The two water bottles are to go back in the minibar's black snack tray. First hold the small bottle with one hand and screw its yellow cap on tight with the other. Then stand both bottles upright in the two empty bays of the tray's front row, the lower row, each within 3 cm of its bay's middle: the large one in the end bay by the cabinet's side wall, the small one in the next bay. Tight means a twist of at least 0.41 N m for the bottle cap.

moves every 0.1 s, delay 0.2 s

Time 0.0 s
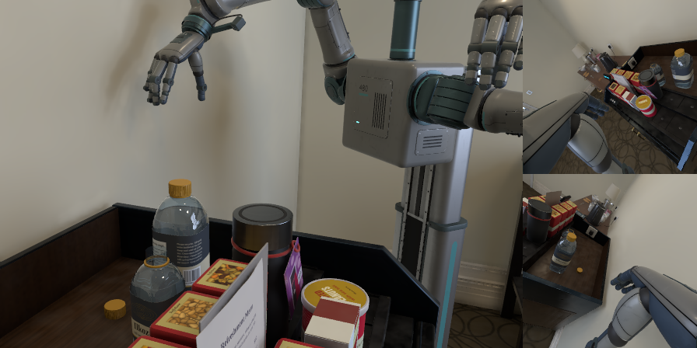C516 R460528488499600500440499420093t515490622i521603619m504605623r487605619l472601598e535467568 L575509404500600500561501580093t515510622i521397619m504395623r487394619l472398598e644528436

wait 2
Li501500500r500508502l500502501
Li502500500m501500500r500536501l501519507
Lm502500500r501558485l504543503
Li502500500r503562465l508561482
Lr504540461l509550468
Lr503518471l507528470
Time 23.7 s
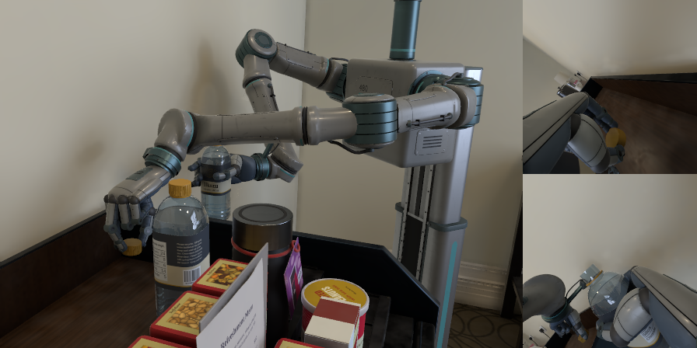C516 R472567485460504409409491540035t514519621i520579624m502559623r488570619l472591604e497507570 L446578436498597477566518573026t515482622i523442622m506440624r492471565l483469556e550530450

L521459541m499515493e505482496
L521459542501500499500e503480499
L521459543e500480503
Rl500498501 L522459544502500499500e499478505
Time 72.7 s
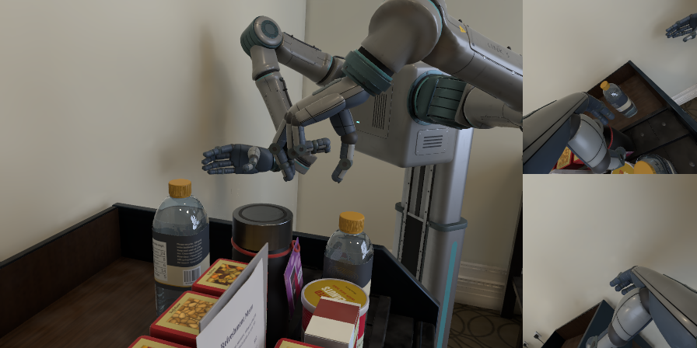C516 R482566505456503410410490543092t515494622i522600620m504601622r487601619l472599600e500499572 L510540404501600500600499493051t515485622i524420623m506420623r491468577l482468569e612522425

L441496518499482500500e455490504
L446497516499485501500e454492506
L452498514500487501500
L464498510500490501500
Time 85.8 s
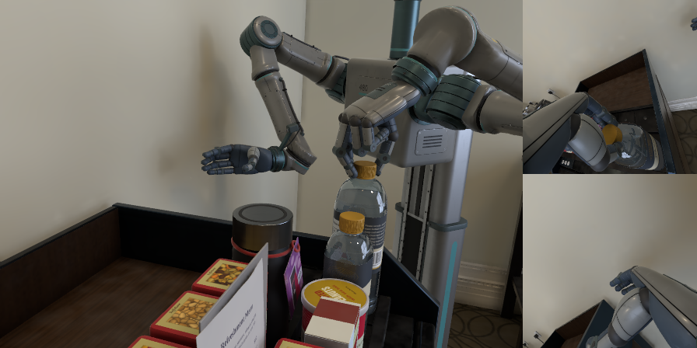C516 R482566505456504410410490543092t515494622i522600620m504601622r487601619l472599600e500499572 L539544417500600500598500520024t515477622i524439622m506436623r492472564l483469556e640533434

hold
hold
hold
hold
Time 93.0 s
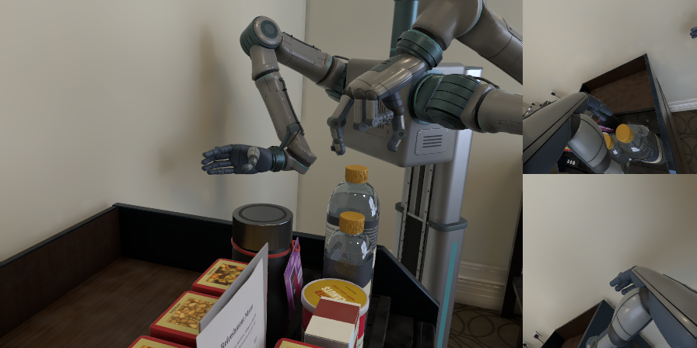C516 R482566505457503410410490543092t515494622i522600620m504601622r487601619l472599600e500499572 L543531417500600500598500520071t515495622i524410622m506410623r491469576l482468568e638531432

L511491499l500500502
L504497499
hold
hold
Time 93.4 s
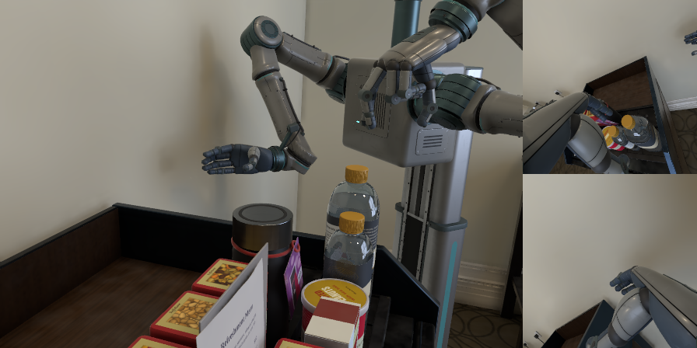C516 R482566505457503410410490543092t515494622i522600620m504601622r487601619l472599600e500499572 L550525416500600500598500520071t515496622i524410622m506410623r492469578l482468570e640532433

hold
hold
hold
L499501500
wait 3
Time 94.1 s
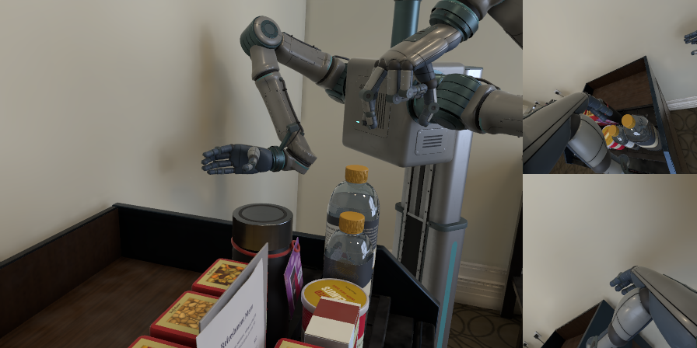C516 R482566505456503410410490543092t515494622i522600620m504601622r487601619l472599600e500499572 L550525416500600500598500520071t515496622i524410622m506410623r492469578l482468570e640532433

hold
hold
L500500499
hold
L500500500
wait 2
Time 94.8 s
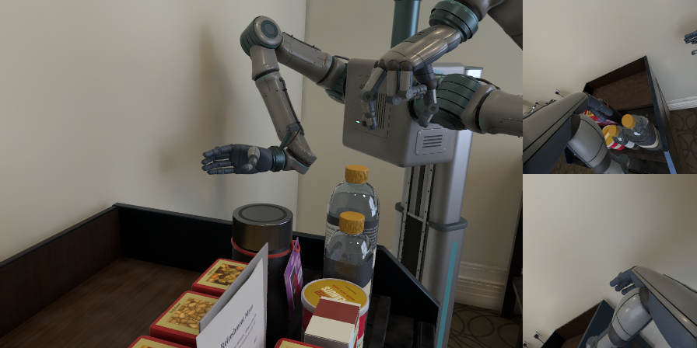C516 R482566505456503410410490543092t515494622i522600620m504601622r487601619l472599600e500499572 L550525416500600500598500520071t515496622i524410622m506410623r492469578l482468570e640532433

hold
hold
hold
hold
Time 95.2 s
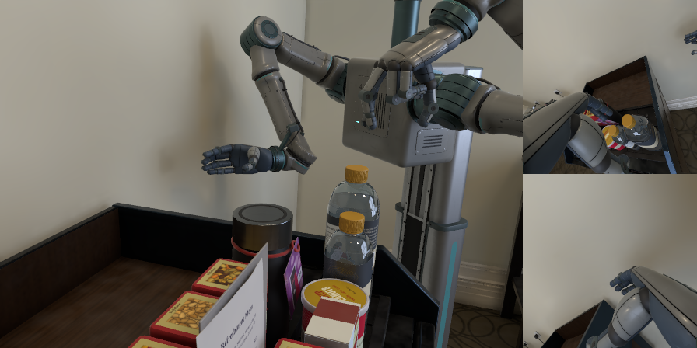C516 R482566505456503410410490543092t515494622i522600620m504601622r487601619l472599600e500499572 L550525416500600500598500520071t515496622i524410622m506410623r492469578l482468570e640532433

hold
hold
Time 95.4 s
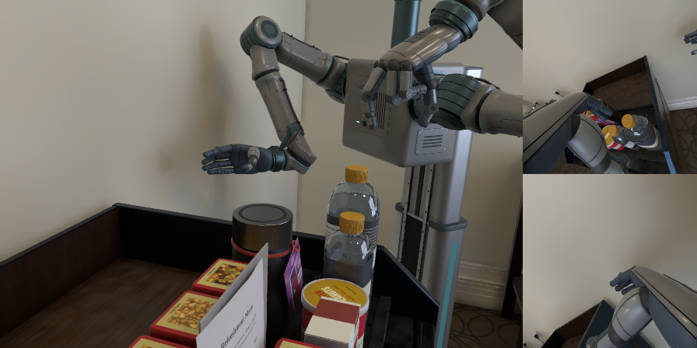C516 R482566505456503410410490543092t515494622i522600620m504601622r487601619l472599600e500499572 L550525416500600500598500520071t515496622i524410622m506410623r492469578l482468570e640532433

hold
hold
hold
hold
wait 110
done
